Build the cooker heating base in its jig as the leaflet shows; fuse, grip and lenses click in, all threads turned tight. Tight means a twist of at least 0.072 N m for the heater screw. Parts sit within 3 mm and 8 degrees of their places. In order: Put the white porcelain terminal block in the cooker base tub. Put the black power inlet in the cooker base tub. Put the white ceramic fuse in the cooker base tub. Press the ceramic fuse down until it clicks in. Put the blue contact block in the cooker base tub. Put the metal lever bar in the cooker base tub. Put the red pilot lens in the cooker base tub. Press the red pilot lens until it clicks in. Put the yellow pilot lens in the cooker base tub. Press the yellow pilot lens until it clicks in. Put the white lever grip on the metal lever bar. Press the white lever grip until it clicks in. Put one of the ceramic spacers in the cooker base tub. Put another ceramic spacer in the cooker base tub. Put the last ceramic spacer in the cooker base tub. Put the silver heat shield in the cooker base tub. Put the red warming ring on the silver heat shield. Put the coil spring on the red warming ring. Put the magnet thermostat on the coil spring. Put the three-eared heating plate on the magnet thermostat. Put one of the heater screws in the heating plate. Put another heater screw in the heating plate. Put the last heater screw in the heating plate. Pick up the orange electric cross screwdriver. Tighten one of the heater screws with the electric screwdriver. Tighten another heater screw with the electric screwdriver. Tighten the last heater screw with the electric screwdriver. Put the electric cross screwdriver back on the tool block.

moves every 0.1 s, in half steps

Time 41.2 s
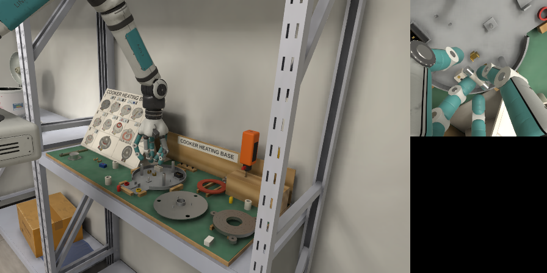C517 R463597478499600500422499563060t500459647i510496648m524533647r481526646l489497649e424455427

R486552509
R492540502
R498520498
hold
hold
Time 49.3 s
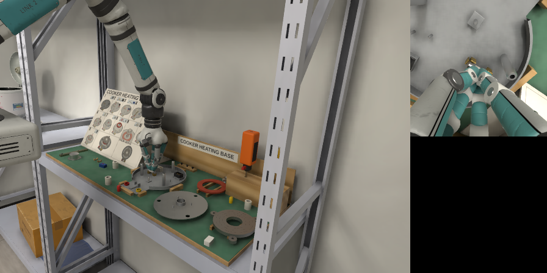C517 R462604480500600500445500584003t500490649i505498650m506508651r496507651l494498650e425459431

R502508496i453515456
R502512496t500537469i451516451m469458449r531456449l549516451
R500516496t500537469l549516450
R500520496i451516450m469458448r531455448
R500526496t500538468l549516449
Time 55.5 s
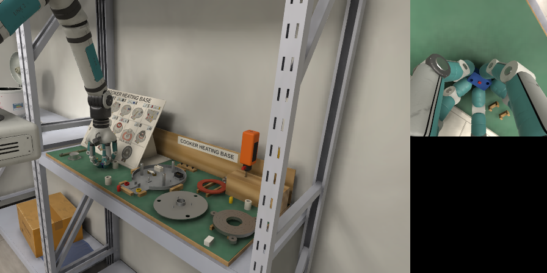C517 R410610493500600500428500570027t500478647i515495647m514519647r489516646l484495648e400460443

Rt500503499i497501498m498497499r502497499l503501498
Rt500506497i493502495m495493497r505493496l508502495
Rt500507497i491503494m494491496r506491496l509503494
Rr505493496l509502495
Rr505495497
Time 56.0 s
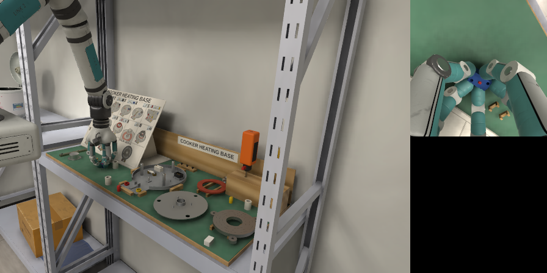C517 R410611493500600500428500570023t500480646i514496647m513518646r490512646l486496646e400460443

hold
Rl508501496
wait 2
R500476500
R506452502502504500500
R540440490502508500500
R579444473500510500500
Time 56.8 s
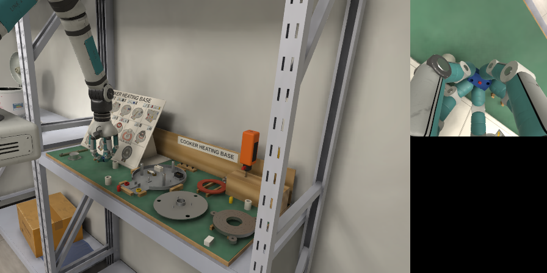C517 R414603493500600500430500572022t500480646i514496647m513518646r490513646l486496646e400455438

R606456465500510500500
R614470459500510500500
R614480455498510500500m496492495l508500496
R614484453498510498500
R614490453500510498500
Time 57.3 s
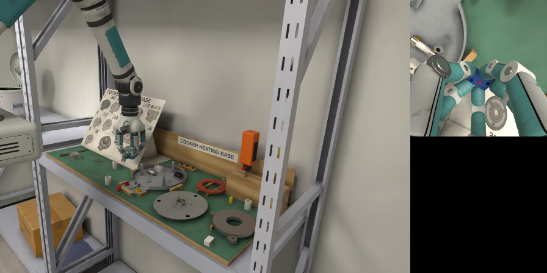C517 R443595482499600500438500578022t500480646i514495647m513518646r490512646l486496646e414451429

R614496453500508498500
R614506451500508500500
R610514451500508500500
R594526454500508498500
R574534461500508498500t500506497i491502495m496492496r505496497l507500496
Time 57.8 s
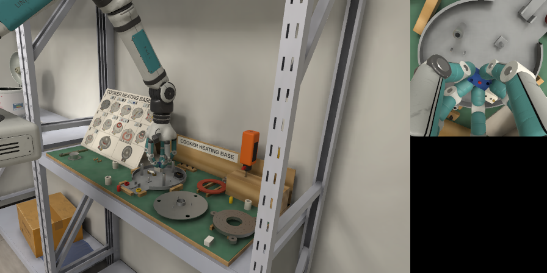C517 R473598469499600500444499583022t500480646i514495647m513517645r490512646l486496646e429455423

R543538476
R517536489
R500522496
hold
R498500498
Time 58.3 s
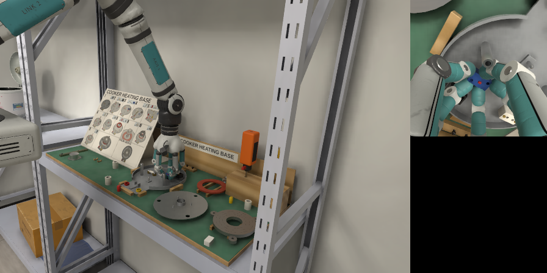C517 R478605466500600500445500584022t500480646i514495647m513517646r491512646l485495646e435461424

Rt500507497l507499497
hold
hold
R500498498496498500500
R502500498494494500500
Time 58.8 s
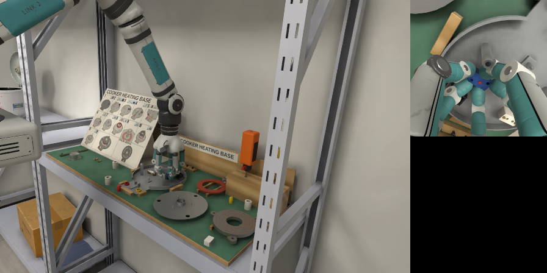C517 R478605466500600498444501583022t500480646i514495647m513517646r490512646l485495646e435461424

hold
R500502498
R500504498
R500506498
R500506498
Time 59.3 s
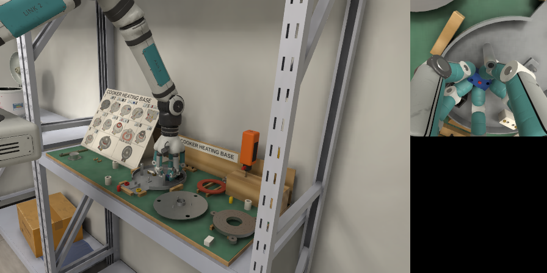C517 R479607466500600497443502582022t500480646i514495647m513517646r490512646l485495646e435462425

R500506496
R500506496
R500508498
hold
Rt500507496r505497497l506500497
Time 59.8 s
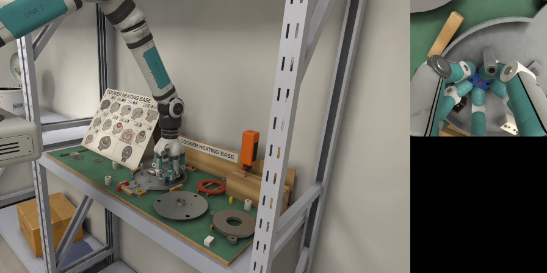C517 R479609466500600497443502582022t500480646i514495647m513517646r491512646l485495646e436464426

hold
hold
Rt500503499i495501498m498496499r502498499l503500499
Rt500500501i500500501m500499500r500499500l500499500
Rt500499500i501500500m500500499r499500500l499500500
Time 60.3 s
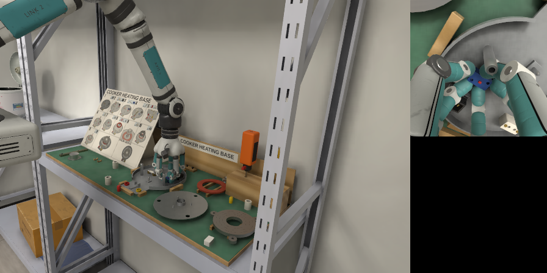C517 R479609466500600497443502582024t500479647i515495648m514518646r490513646l485495647e436463426

Rm500500499r500501500
Rt500499499i501500499m500501499l499499499
Rt500499500m501501500r499502500l498499500
Rt500496500i504498499m502503500r497504500l495498500
Rt500497500l494498501
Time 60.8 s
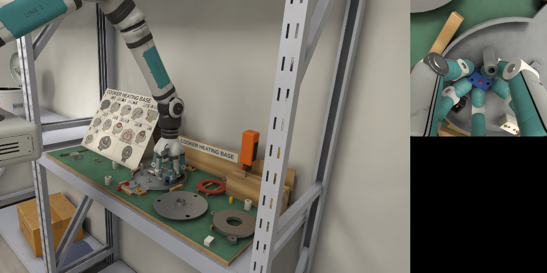C517 R479609466500600497443502582030t500476646i518495646m515520646r488516646l484494645e436463426

Rt500499500i504498500m501501500r499502500l493498501
R500500498
R498498496m499498500l498500501
R500492498
R500484500i499500500m498498500
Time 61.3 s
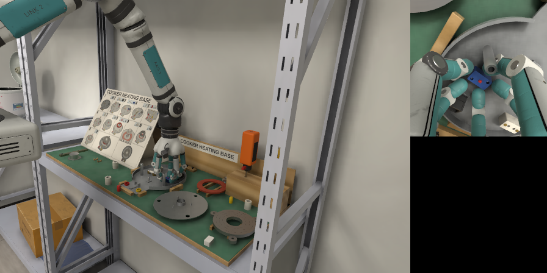C517 R479608466500600498443502582031t500476646i521493646m515520646r487517646l479493647e435463426

R498474500m498498500l501501500
R490466504i498500500
R481460511i501500500m500499500r499501500l500500499
R481468511t500499500i504499500m501501500r498502500l498499499
R490484506m501501501r498503501l497499500
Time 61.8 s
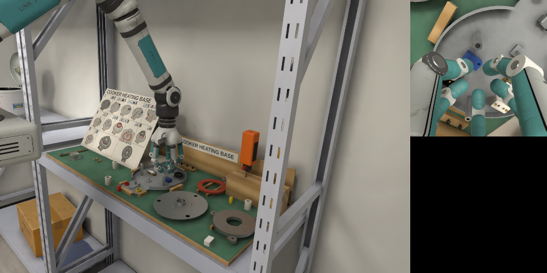C517 R476600469500600498443502582031t500476646i522493646m514519646r486518646l478493646e431458424

Rm501502501
hold
hold
hold
R481474483t500498500i502499500m501502500r499502500l498499500
R459452472500498500500t500494500i505498500m503505500r497505500l494498500
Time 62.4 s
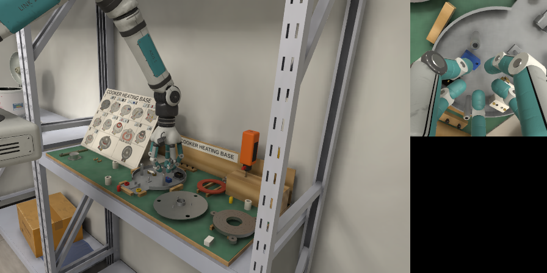C517 R474598468500600497443502582035t500475646i524492646m515520647r485520647l476492646e430456423

R425452479498494498500t500491500i508497500m505507500r495507500l491497500
R394468493496492496500t500490500i510497500m506509500r493509500l490497500
R381484515496492496500t500489500i511497500m507509500r493510500l489497500
R380494533498490498500t500489500i512496500m507510500r493510500l489496500
R384502545498490498500t500489500i512496500m507510500r493510500l488496500
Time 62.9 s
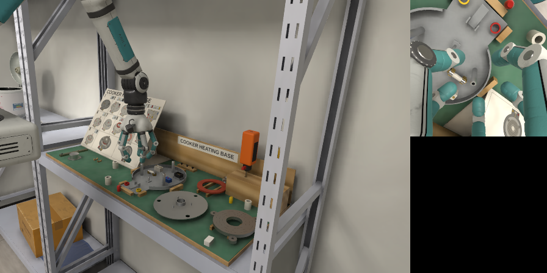C517 R447591469503600495438506578064t500459646i538488646m523532647r477532647l462488646e413446422

R388504553498492498500t500489500i511496500m507510500r493510500l489496500
R391506557498492498500t500489500i511496500m507509500r493509500l489496500
R393508559498492498500t500489500i511496500m507509500r493509500l489496500
R393510561498492498500t500489500i511496500m507509500r493509500l489496500
R395512563498492498500t500489500i511497500m507510500r493510500l488497500
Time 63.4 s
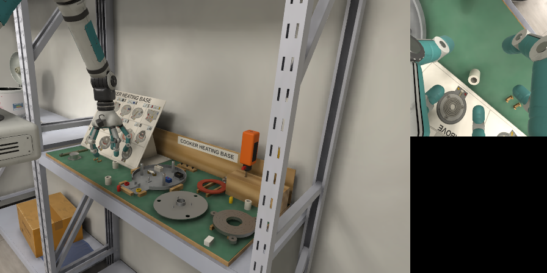C517 R418593486507599493432510573099t500442646i554482646m534546647r466546647l446482646e399448432

R397512566498492498500t500490500i510497500m506509500r494509500l490497500
R397512568498492498500i507498500l493498500
R399512568498490498500
R401514566498490498500
R405514564498492498500
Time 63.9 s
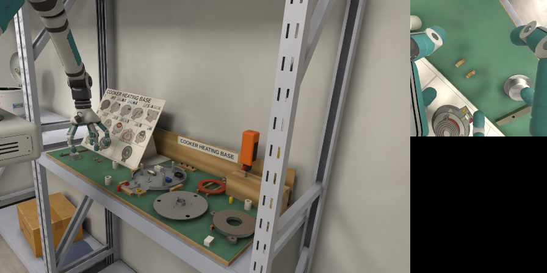C517 R390597505511599491427515567119t500432647i564479647m539555647r461555647l436479647e384458443

R411512560498492498500
R428510549498492500500
R446508536498492500500
R471502519
hold
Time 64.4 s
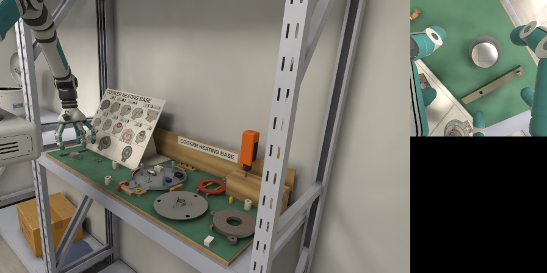C517 R373600518514598489423518561119t500432647i564479647m539555647r461555647l436479647e375468450

hold
R502498496500500500500
hold
hold
R500512496
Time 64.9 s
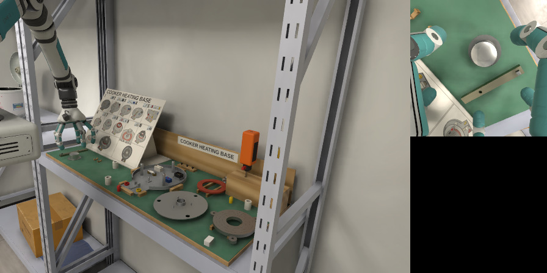C517 R373600518514598489423518561119t500432647i564479647m539555647r461555647l436479647e375468450

R498526494
R498528496
R500520498
R500516498
R500514496
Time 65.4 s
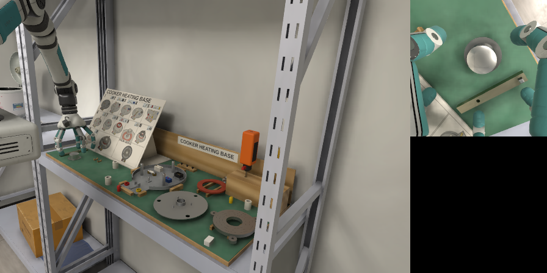C517 R373606517514598489423518561119t500432647i564479647m539555647r461555647l436479647e374472453

R500510496
R502506496502502500500
R502502492502510500500
R502498490500518500500
R503498488500526500500r499500500
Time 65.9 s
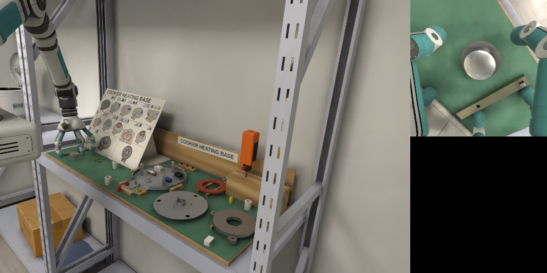C517 R373608516513599489427517567120t500432647i564479647m540555647r461555647l436479647e375473453

R501498488500532500500
R499498486500536500500
R497498484500536500500
R497498484500536500500
R497498486500534500500
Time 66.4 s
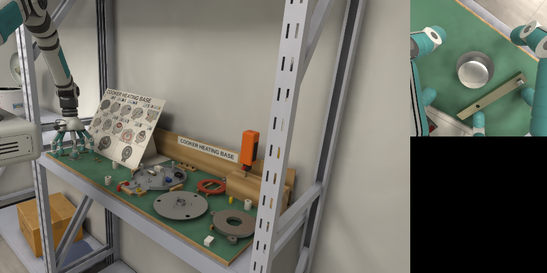C517 R372608513508599485452517586120t500432647i564479647m540555647r460555647l436479647e376472453

R495498488498528500500
R496498490498522500500
R498498492500514500500
Rr500499500
R500496498
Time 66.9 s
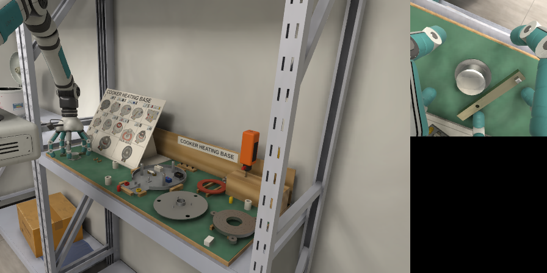C517 R371608512506599484468517593120t500432647i564479647m540555647r460556647l436479647e376471453

R500492500
R500482498
R500468498
R500458498
R500458498
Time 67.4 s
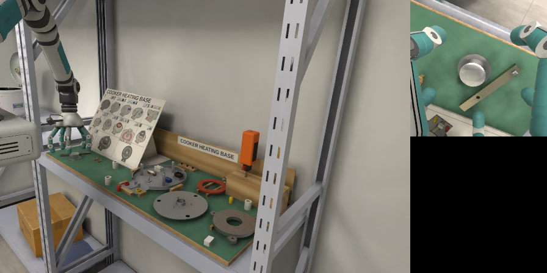C517 R371602512506599484468517593120t500432647i564479647m540555647r460555647l436479647e376468451

R500474496
hold
hold
hold
R495504528518500507500t500504500i497501500m498497500r502497500l503501500
R492510556534500511500t500505500i495502500m497496500r503496500l505502500
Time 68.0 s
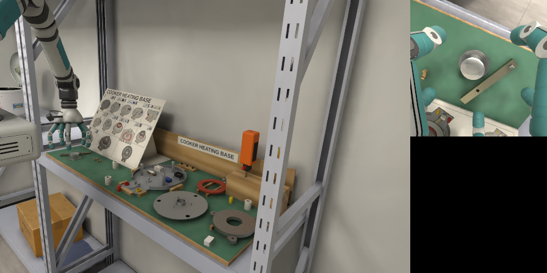C517 R371600514504599488467512594119t500433647i564479647m539555647r460555647l436479647e377466449

R491510560535500514500r503496500
R492508550532500511500t500503500m498497500
R495504528520500507500t500506500i489504500m493490500r507490500l511503500
R498500508t500498500i499500500m500499500r501499500l501500500
Rt500499500m501501500
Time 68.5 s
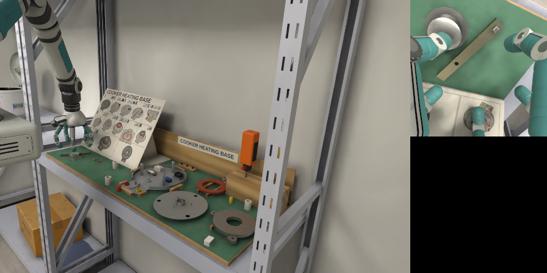C517 R369602526496599510467490594101t500439647i555483647m534547647r466547647l445482647e378466449

hold
Rt500489500i511496500m492490500r508490500l489496500
Rt500487501i513496500m493490503r507491503l487496500
Rt500475495i512496500r505493504l488496500
Rt500471491m494491503r505493504
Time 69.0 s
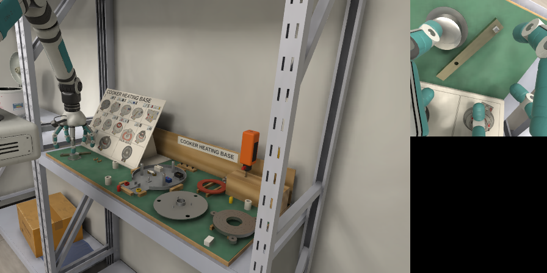C517 R369602526496599510467489594104t500422646i569477647m530541649r470542649l431477647e378466449

Rt500474491m492489501r505492503
Rt500483493m491488500r507490501
Rt500487494m490487498r509488500
Rt500489494m490487497r509487498
Rt500490494m492488497r510487497
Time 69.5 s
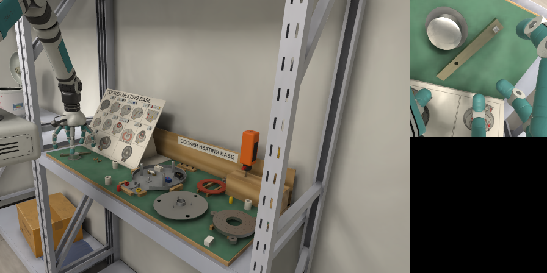C517 R369602526496599510467489594100t500390634i572477647m517524649r480527651l428477647e378466449

Rt500491494r510487497
Rt500492494m497496499r509488497
Rt500492494
Rr503495498
R504496492498500500500t500511509i495502500m511516503r490513503l505502500
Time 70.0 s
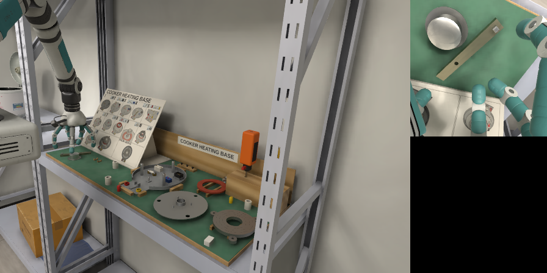C517 R369602526496599510467489594090t500376624i572477647m512516647r491512647l428477647e378466449

R517492467490496496500t500544522i498501500m531543500r466546500l502501500
R531490439480490489500t500540520i502499500m531543499r465548499l498499500
R539488422476486489500i507497500m524533497r473538496l493498500
R542488416476488489500t500506502i508497500m513517497r486520496l492497500
R537488428478490489500
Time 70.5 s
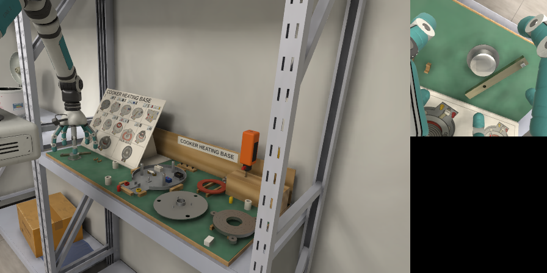C517 R377600510504600494459507591142t500418647i575475647m546563648r455563648l425475647e380461446

R526490445480490491500
R513494469486494495500
R505498488
hold
hold
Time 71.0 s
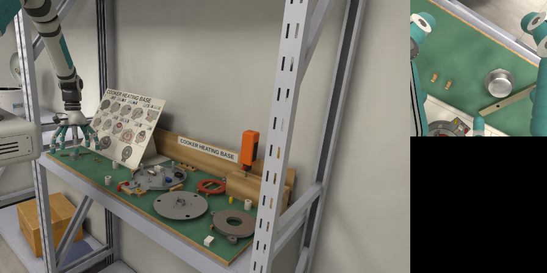C517 R380599503508598484456518588148t500418647i578474647m548566647r452566647l422474647e380461445

R500512496
R500526496
R500528496
R500522498
R500516498
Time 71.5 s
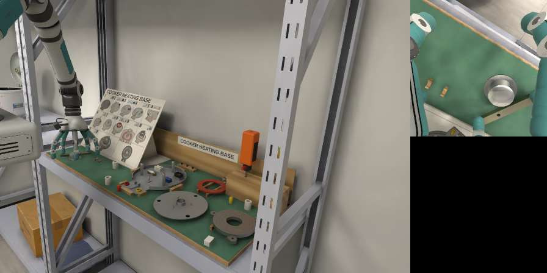C517 R380605503508598484456518588148t500418647i578474647m548566647r452566647l422474647e380464448

R500514496
R500510496
R500506498502502500500
R494500500502510500500
R486498499500518500500
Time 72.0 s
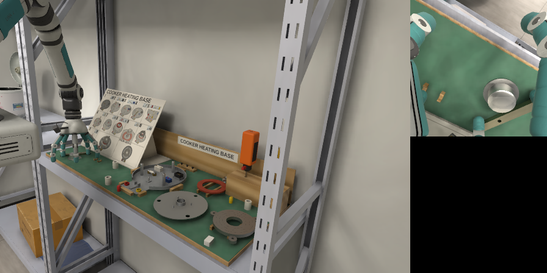C517 R380608503507599484459517589148t500418647i578474647m548566647r452566647l422474647e380466449

R480498501500526500500
R476498501500532500500
R476498501500534500500
R478498501500532500500
R480498501500528502500
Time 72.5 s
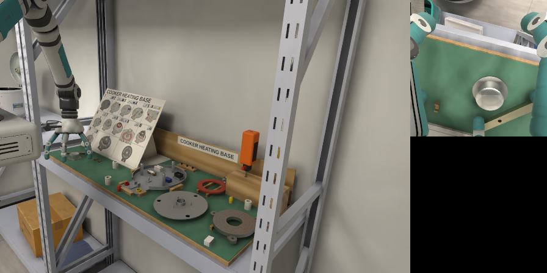C517 R374608504503598483485518597148t500418647i578474647m548566647r452566647l422474647e378467450

R484498503502524502500
R490498502502514500500
hold
R500496496
R502492496
